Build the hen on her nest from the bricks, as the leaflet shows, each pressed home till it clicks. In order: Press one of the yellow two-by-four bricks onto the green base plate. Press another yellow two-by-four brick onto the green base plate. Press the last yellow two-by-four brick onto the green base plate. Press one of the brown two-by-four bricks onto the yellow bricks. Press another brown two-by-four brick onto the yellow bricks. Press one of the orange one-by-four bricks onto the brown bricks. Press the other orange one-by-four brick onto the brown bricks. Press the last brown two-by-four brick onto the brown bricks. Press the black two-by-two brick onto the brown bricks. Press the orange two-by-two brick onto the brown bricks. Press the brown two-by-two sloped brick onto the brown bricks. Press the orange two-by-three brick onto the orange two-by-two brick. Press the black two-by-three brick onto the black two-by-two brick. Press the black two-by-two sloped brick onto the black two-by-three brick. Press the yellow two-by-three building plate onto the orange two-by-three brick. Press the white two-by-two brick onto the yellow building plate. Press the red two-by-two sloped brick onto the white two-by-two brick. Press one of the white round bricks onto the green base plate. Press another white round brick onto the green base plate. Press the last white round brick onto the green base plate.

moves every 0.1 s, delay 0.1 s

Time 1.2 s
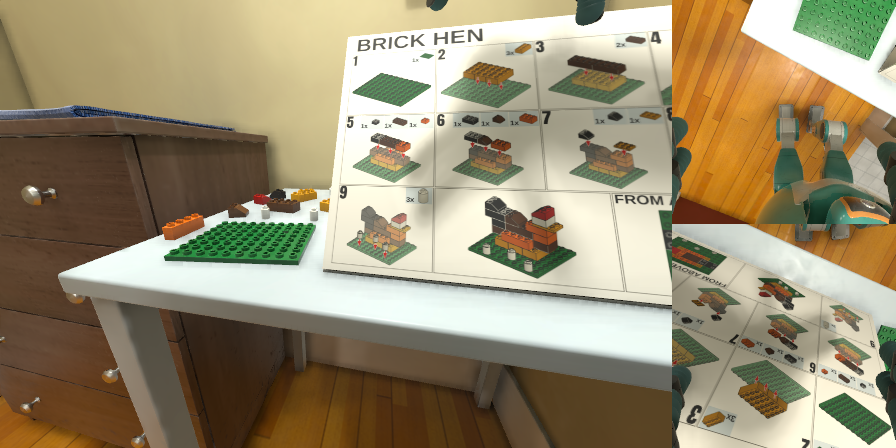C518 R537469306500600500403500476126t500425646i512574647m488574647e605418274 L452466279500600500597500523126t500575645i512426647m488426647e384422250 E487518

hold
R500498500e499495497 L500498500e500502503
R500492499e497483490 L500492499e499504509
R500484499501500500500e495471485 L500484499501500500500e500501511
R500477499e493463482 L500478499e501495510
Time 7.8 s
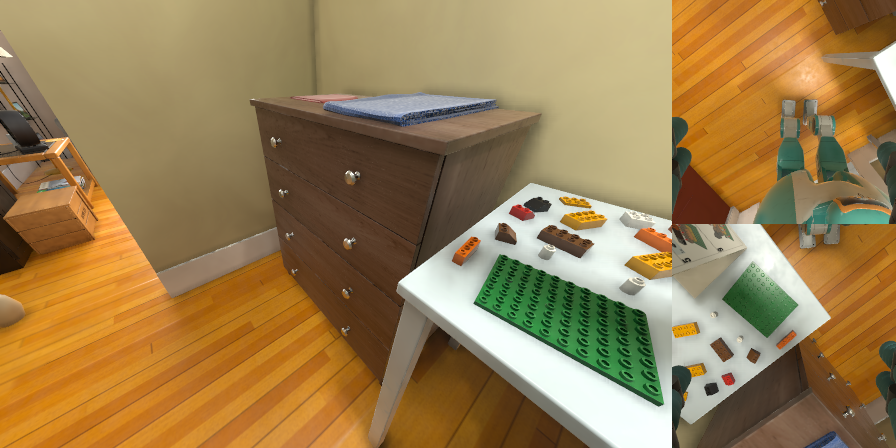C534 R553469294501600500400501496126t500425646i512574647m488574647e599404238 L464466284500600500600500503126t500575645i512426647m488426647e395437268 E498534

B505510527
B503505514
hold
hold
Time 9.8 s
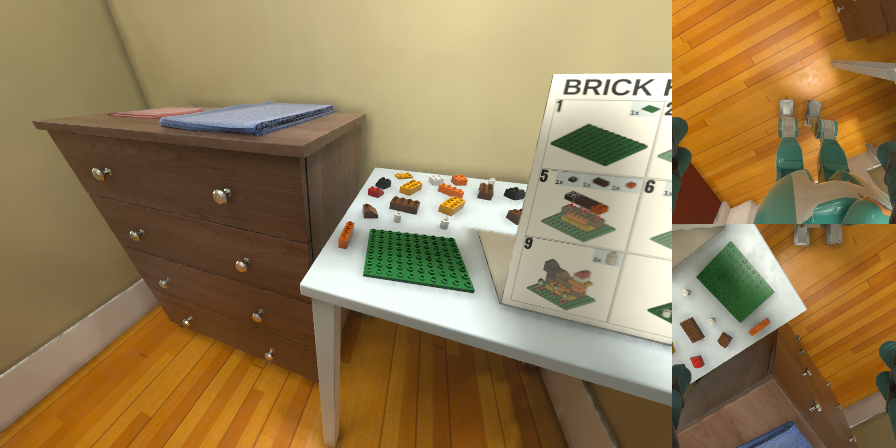C532 R496469312500600500427500432126t500425646i512574647m488574647e569405299 L435467247500600500574500567126t500575645i512426647m488426647e392438193 E458532

hold
hold
hold
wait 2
R507507506t500508500i500492500m500492500e507508508
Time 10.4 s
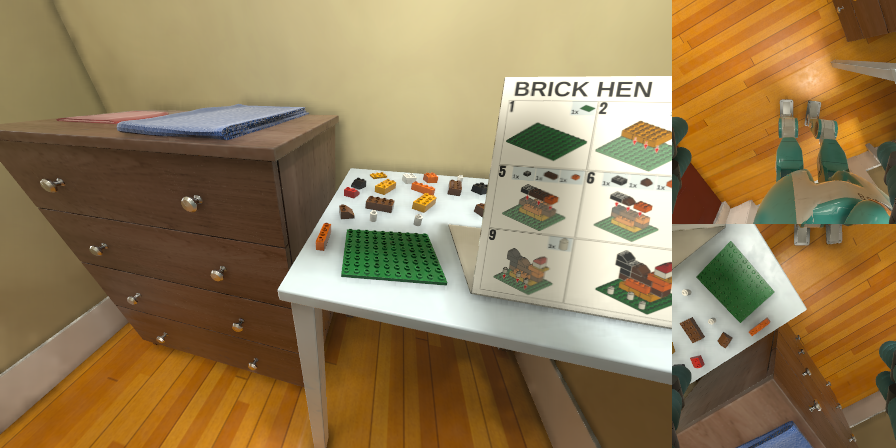C532 R490469312500600500431500428126t500425646i512574647m488574647e564405303 L433467243500600500570500572126t500575645i512426647m488426647e394438186 E454532

R516515514t500512500i500488500m500488500e516516516
R526525525t500511500i500489500m500489500e524522519
R533531531t500509499i500490499m500490499e530524517
R538537535t500507500i500489500m500489500e533529516
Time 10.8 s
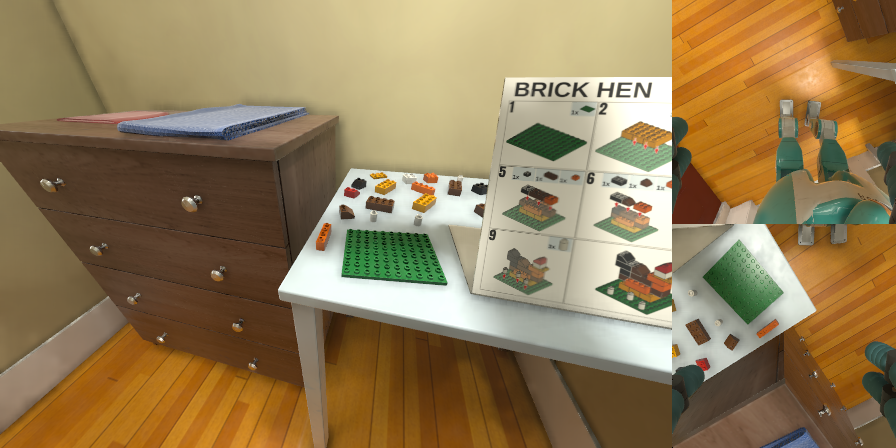C532 R496475318500600500431500427109t500436646i512562647m488562647e571411308 L433467243500600500570500572126t500575645i512426647m488426647e394438186 E454532

R539537536t500506500i500489500m500489500e533528512
R540539536t500506500i500489500m500489500
R540537536t500507500i500496500m500496500
R540539537t500507500i500496500m500496500
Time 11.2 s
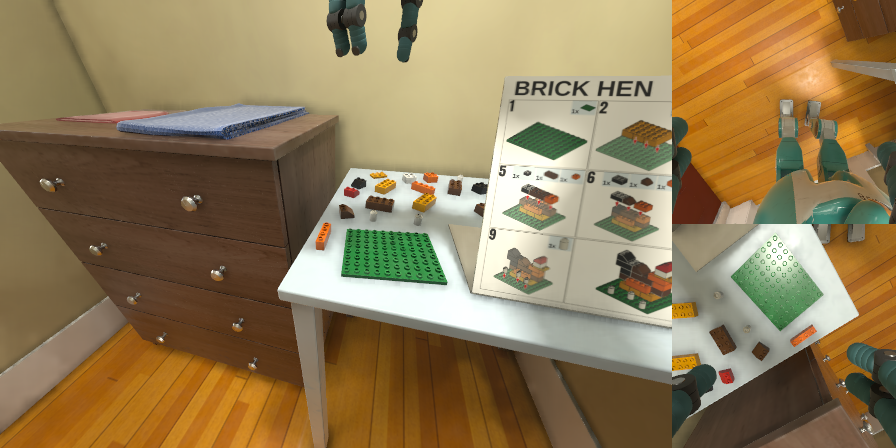C532 R513491333500600500431500428089t500444646i512550647m488550647e585424314 L433467243500600500570500572126t500575645i512426647m488426647e394438186 E454532

R540539537t500503500i500499500m500499500
R540539537t500504501i500492500m500492500
R540538537500499499500t500501500i500498500m500498500
R540538537t500502500
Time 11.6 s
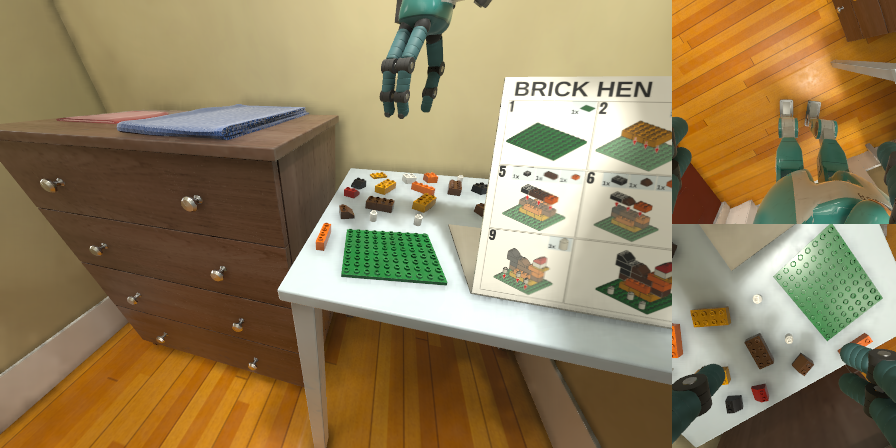C532 R530508350500600500431500427079t500450646i512546647m488546647e596438317 L433467243500600500570500572126t500575645i512426647m488426647e394438186 E454532

R539539535t500513498i500492499m500492499
R536544532501500500500t500502500i500501500m500501500
R531548528e476485508
R522551521t500496500i500505500m500505500e465488514
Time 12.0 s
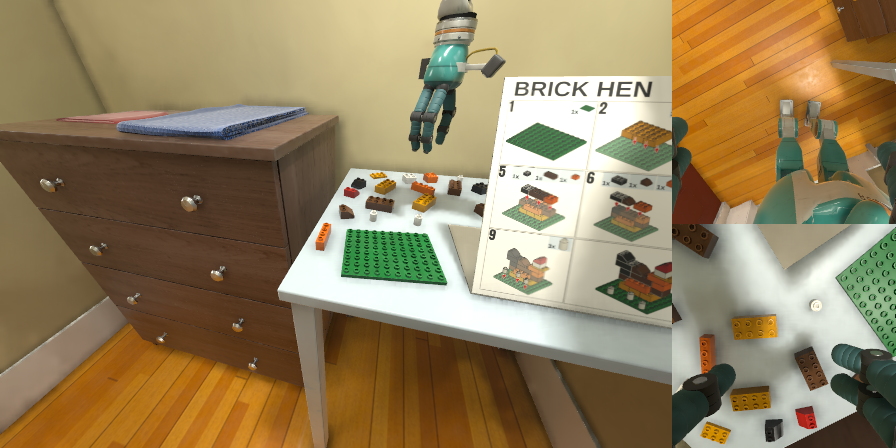C532 R546525365500600499432499427065t500458645i512540646m488540646e597440317 L433467243500600500570500572126t500575645i512426647m488426647e394438186 E454532

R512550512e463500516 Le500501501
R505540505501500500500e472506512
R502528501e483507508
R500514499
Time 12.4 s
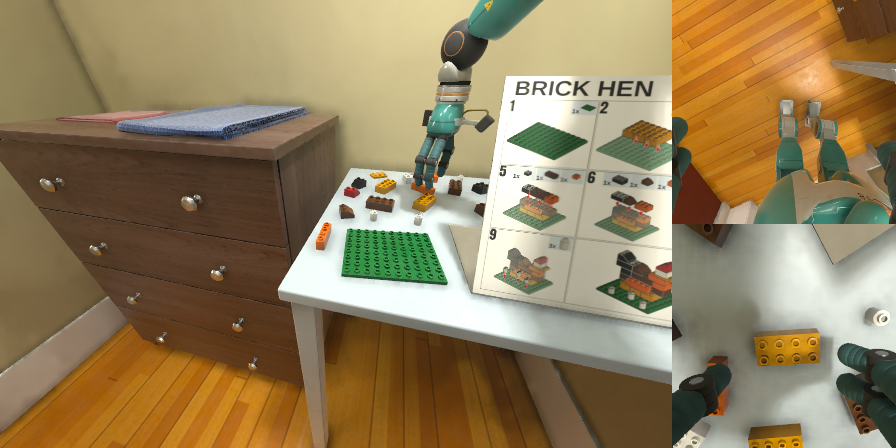C532 R553546371500600500432500427074t500454646i512545647m488545647e583439323 L433467243500600500570500572126t500575645i512426647m488426647e394438186 E454532

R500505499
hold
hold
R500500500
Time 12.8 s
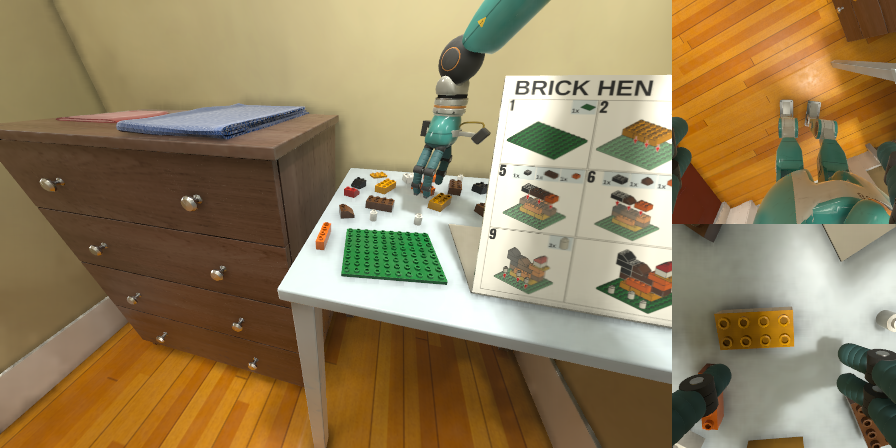C532 R552549371500600500432500427074t500454645i512545647m488545647e581440324 L433467243500600500570500572126t500575645i512426647m488426647e394438187 E454532

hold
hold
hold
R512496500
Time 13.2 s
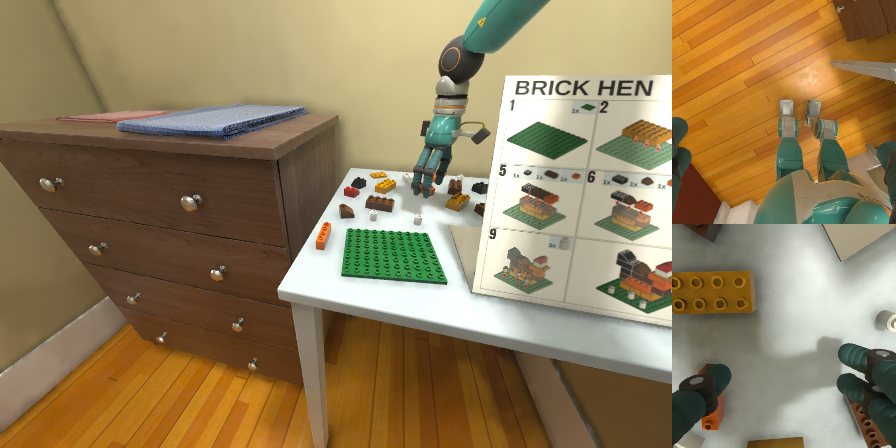C532 R552549371500600500432500427074t500454645i512545647m488545647e581440324 L433467243500600500570500572126t500575645i512426647m488426647e394438187 E454532

R525493501500501500500
R538493501500502500500
R544495501500503500500
R534504500
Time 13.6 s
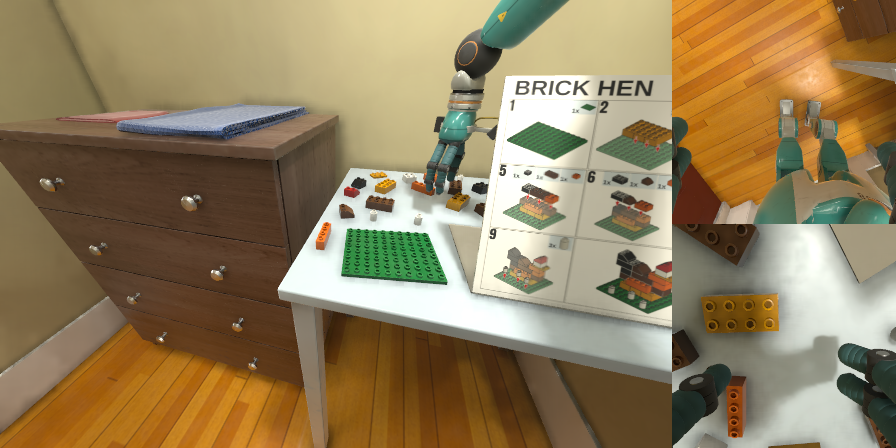C532 R564546371500600500430500428074t500454645i512545647m488545647e595442319 L433467243500600500570500572126t500575645i512426647m488426647e394438187 E454532

R519512500
R507510500
R501503501
hold
